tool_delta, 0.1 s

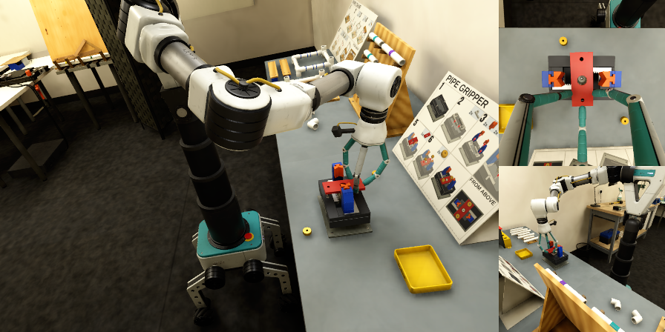R 184 628 686, -15 99 0, 48 7 87, 38, tips 0 -28 199, 26 16 199, -14 9 197. Base. Camera 740, -12 59 80, 98 19 0

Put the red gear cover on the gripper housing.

R500500501500500500485t500515497i484484494m503497499 B500500500
